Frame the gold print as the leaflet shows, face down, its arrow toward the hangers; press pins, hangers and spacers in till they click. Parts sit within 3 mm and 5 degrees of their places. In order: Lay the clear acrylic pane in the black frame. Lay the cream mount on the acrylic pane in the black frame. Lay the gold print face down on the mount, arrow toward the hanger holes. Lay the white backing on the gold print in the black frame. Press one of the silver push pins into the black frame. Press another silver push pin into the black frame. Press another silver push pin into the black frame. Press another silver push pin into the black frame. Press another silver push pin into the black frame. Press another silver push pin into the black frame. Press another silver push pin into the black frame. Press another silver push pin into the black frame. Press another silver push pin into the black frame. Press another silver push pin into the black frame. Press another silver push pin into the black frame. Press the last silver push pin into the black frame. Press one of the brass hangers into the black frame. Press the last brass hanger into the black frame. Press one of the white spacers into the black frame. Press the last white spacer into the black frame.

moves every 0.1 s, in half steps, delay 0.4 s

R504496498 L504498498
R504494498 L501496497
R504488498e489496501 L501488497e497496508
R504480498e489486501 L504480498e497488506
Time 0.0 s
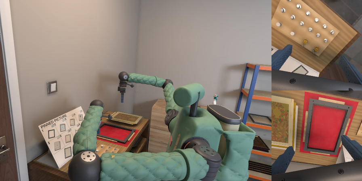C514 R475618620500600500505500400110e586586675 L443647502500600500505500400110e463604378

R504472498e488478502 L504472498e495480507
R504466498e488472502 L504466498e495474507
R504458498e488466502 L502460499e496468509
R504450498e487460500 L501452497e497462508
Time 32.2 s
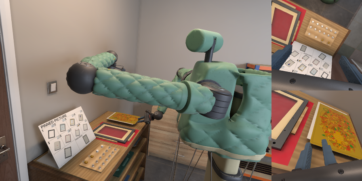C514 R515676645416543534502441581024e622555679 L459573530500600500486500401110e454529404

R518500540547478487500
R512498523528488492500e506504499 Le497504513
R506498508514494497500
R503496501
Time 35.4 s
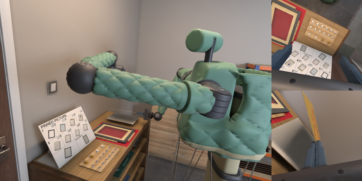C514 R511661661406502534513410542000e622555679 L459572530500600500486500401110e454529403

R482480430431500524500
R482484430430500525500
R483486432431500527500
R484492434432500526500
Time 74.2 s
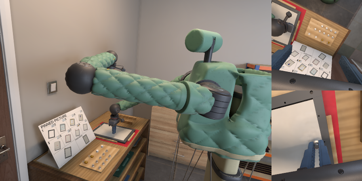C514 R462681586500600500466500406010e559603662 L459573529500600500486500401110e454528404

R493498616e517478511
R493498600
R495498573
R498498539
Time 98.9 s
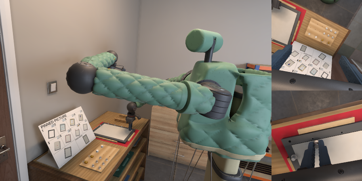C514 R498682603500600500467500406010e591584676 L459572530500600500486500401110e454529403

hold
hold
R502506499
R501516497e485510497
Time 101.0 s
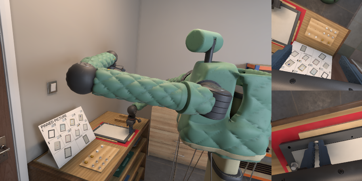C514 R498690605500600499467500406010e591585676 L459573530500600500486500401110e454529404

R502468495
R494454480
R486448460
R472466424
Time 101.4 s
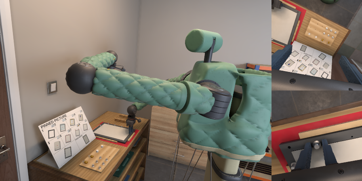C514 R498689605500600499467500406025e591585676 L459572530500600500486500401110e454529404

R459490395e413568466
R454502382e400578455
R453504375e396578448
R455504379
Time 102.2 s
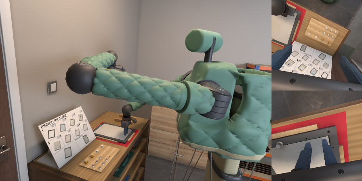C514 R487680576500600500467500406025e570599667 L459573529500600500486500401110e454529404

R456502381e405546412
R453502378e407544404
R455502383e416540404
R460502392e426532410
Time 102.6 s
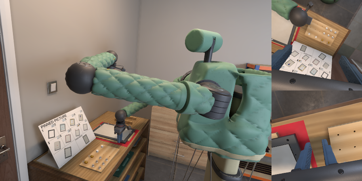C514 R476682549500600500466500406025e549615651 L459572530500600500486500401110e454528404

R466500405
R477498433
R489500465
R496500484
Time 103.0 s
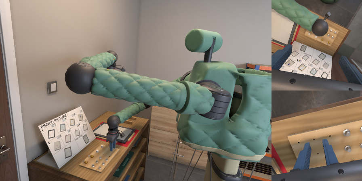C514 R466683523500600500466500406028e530625631 L459573529500600500486500401110e454528404

R500498491
hold
hold
hold
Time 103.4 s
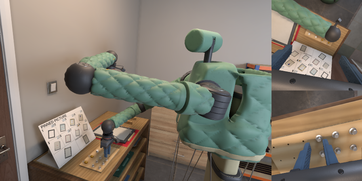C514 R460683508500600500466500406028e521629618 L459573529500600500486500401110e454528405

hold
R502504499
R502512499
R502522499
R503528501
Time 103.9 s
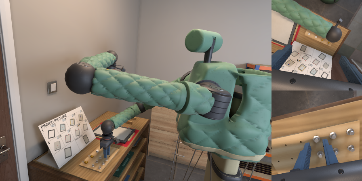C514 R460683507500600500467500406028e520629617 L459573529500600500486500401110e454528405

R502524499500502500500
R502514499500502500472
R502506499
hold
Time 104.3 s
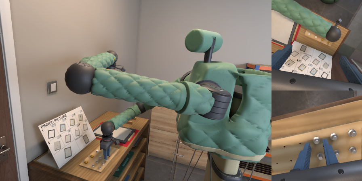C514 R460686507500600500467500406028e521630617 L459573529500600500486500401110e454528405

hold
hold
hold
R501494497
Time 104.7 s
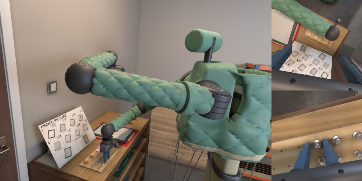C514 R460691507500600500466500406020e522632617 L459573529500600500486500401110e454528405

R501484497
R503470501e488486502
R507452510
R513440525
R527460560
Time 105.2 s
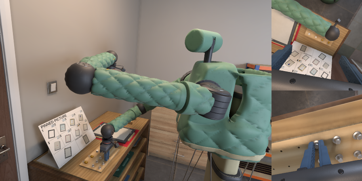C514 R460691507500600500466500406010e522632617 L459573529500600500486500401110e454528405

R542486593
R549498612e570468588
R548500615e572460587
R547502613e577458584
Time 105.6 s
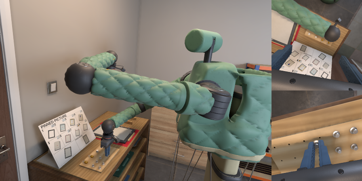C514 R461681510500600500466500406010e522628621 L459573529500600500486500401110e454528405

R549502612
R549500612
R547500613
R548502610
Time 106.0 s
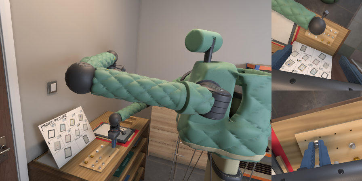C514 R470680533500600500466500406010e537620640 L459572530500600500486500401110e454528404

R547502613e582438559
R542500598
R537498584
R526498559502498499500
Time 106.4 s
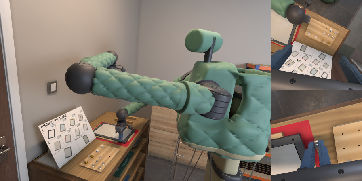C514 R481681558500600500466500406010e557610657 L459573529500600500486500401110e454528404

R514498531
R506498512
R504498503
hold
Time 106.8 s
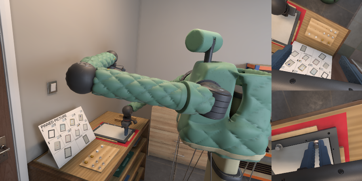C514 R490682581500600500466500406010e575597669 L459573530500600500486500401110e454529404

hold
hold
R504506498
R502516499
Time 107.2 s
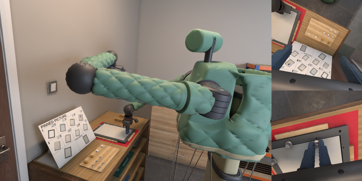C514 R491682586500600500467500406010e579594671 L459573529500600500486500401110e454529404

R502524499
R502526499
R504524498
R504522498
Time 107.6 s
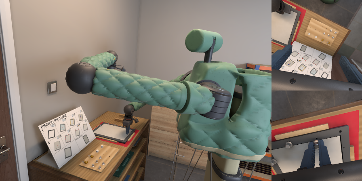C514 R492682586500600500466500406010e579594671 L459573530500600500486500401110e454529404

R506522499
R506524499
R508520498
hold
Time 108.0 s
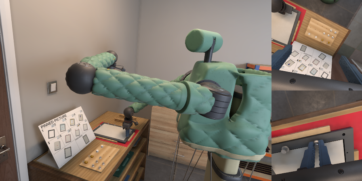C514 R492688586500600500467500406010e579597670 L459573530500600500486500401110e454529404

hold
hold
R504508498
R504498498499500498515
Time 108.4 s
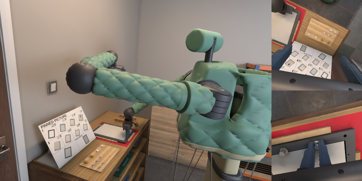C514 R492690586499600500467500406010e579598670 L459572529500600500486500401110e454529404

R501496497
hold
R504496498
R504494498
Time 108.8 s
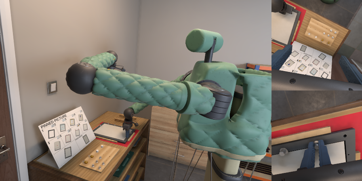C514 R492690586500600500467500406010e579598670 L459573530500600500486500401110e454529404

R504482498
R500468496
R492454484e481494498
R483448466e464502492
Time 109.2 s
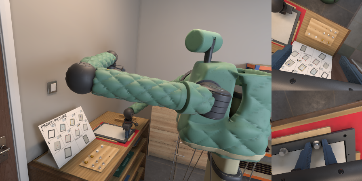C514 R492690586500600500467500406025e579598670 L459573530500600500486500401110e454529404

R464464435e437530474
R449492407e410558452
R440504394
R436502389
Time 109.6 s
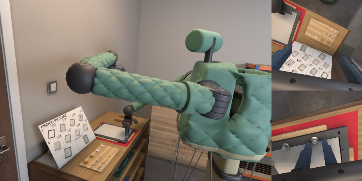C514 R490682584500600500467500406025e578596670 L459572530500600500486500401110e454529404

R439502392
R440502389
R442502393e403544417
R438502390501500502503e403538413
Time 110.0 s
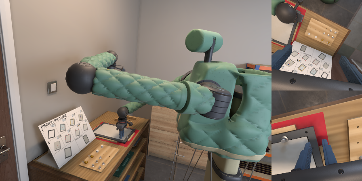C514 R479680564501600500467500406025e561606661 L459573529500600500486500401110e454529404

R438504390e409536407
R440504394e417532405
R447502406e430524412
R456500419e443518424
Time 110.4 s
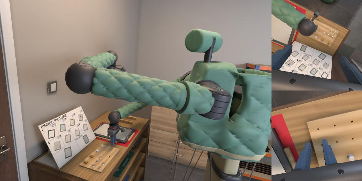C514 R465682540500600500467500406025e540618644 L459573530500600500486500401110e454528404

R470500441e457512443
R485500467
R493498483
R499496494
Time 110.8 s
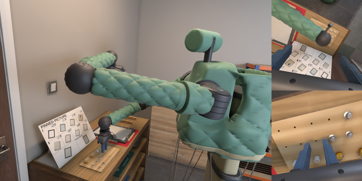C514 R452683518500600501467501406028e523624625 L459573529500600500486500401110e454528404

hold
hold
R502506499
R502514499
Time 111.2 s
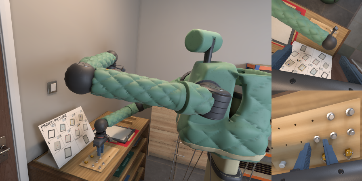C514 R448683511500600500467500406028e517626617 L459572529500600500486500401110e454528405

R502524499
R502528499498502501500
R502524499
R502514499500500500472
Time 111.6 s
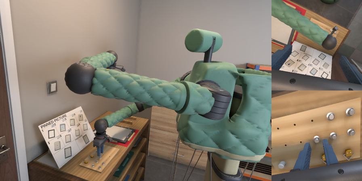C514 R448684511500600500467500406028e517626617 L459573529500600500486500401110e454528404

R501506497
hold
hold
hold
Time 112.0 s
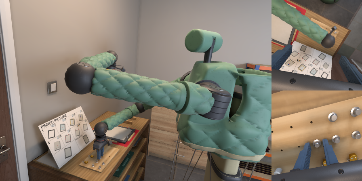C514 R448690511500600499466499406028e519628616 L459573529500600500486500401110e454528404

hold
R502496499
R502484499
R503470501
R506452508
R513442520e498476522
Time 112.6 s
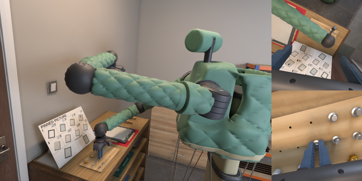C514 R448691511500600500466500406010e519629616 L459573529500600500486500401110e454528405

R526458554e520472548
R540484585e548478570
R548498606e565478581
R550502609e570476579
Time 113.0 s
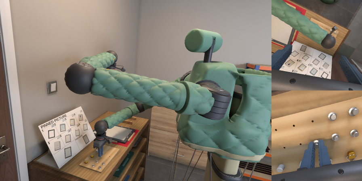C514 R449685512500600500466500406010e518627617 L459573529500600500486500401110e454528405

R549502608e573472575
R549502608e574468572
R549500608e577462570
R548500606e576460564
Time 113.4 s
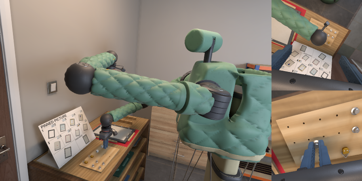C514 R456680529500600499466499406010e528621633 L459573529500600500486500401110e454528405

R543500592e568462553
R538500577
R525498552
R516500530502500499500
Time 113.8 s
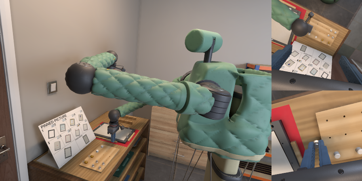C514 R466681554500600499466499406010e546613651 L459573530500600500486500401110e454528404

R506498512
R504498503
R502498499
hold
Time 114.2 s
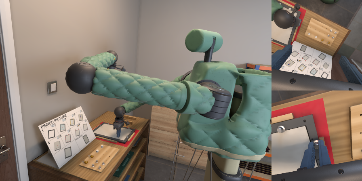C514 R474681571500600499466499406010e560605661 L459572530500600500486500401110e454528404

hold
R504506498
R504516498
R501522497
